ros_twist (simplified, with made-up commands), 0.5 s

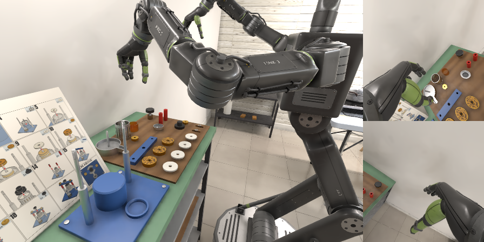R 548 -221 415, 0 0 -100, 100 0 0, 96, tips 15 -12 123, 21 106 124, 4 106 125, -13 107 122, -28 104 102. L 580 247 276, -1 0 -100, -96 29 1, 65, tips 15 -7 124, 24 -86 125, 6 -88 125, -10 -40 66, -21 -39 59. Base. Camera 193 816 416, 32 -85 -41, -93 -37 4

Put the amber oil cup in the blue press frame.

right_twist: {linear: {x: -0.001, y: 0.000, z: 0.000}, angular: {x: 0.00, y: 0.00, z: 0.00}}
right_gripper: {position: 0.096}
right_thumb: {thumb_x: 0.000, thumb_y: 0.000, thumb_z: 0.000}
right_index: {index_x: 0.000, index_y: 0.000, index_z: 0.000}
right_middle: {middle_x: 0.000, middle_y: 0.000, middle_z: 0.000}
right_ring: {ring_x: 0.000, ring_y: 0.000, ring_z: 0.000}
right_little: {little_x: 0.000, little_y: 0.000, little_z: 0.000}
left_twist: {linear: {x: 0.111, y: -0.097, z: -0.191}, angular: {x: 0.00, y: 0.01, z: -0.46}}
left_gripper: {position: 0.066}
left_thumb: {thumb_x: 0.000, thumb_y: 0.000, thumb_z: 0.000}
left_index: {index_x: 0.000, index_y: 0.000, index_z: 0.000}
left_middle: {middle_x: 0.000, middle_y: 0.000, middle_z: 0.000}
left_ring: {ring_x: 0.000, ring_y: 0.000, ring_z: 0.000}
left_little: {little_x: 0.000, little_y: 0.000, little_z: 0.000}
cmd_vel: {linear: {x: 0.000, y: 0.000}, angular: {z: 0.000}}
